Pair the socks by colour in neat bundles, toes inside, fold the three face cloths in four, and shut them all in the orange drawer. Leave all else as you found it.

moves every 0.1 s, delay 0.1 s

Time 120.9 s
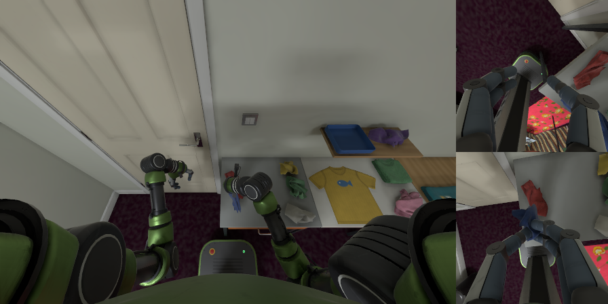C556 R501671313500592540600501499000t500495645i512507646m488507647e562659228 L439690324502600491581504559048t500534645i512468646m488468646e443659239 E500555

R457518496499499500500
R461523496
R465525497498500501500
R471523497
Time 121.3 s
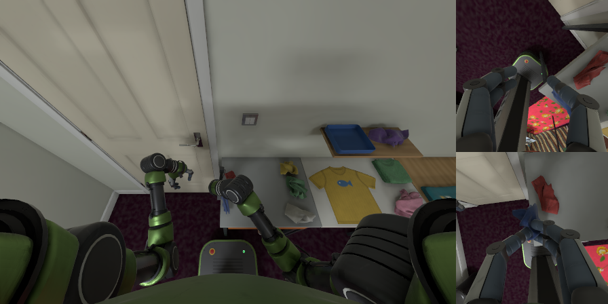C555 R490677324501592539600500497000t500495645i512507646m488507647e560661243 L441691337501600491582504557048t500534645i512468646m488468646e444661252 E500555

R477519498
R485513498499499500500
R492507498
hold
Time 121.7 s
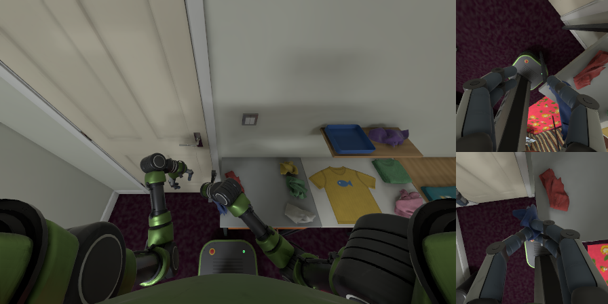C555 R482684323500593537600501497000t500495645i512507646m488507647e558661246 L441691337501600491582504557048t500534645i512468646m488468646e444661251 E500555

hold
R500500499
hold
hold
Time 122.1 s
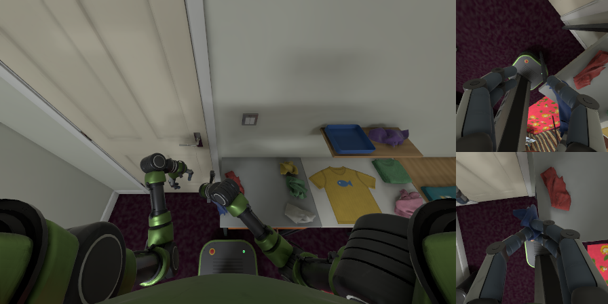C555 R481685323500593537600501498000t500495645i512507646m488507647e558661246 L441691337501600491582504557048t500534645i512468646m488468646e444661252 E500555

hold
hold
hold
hold
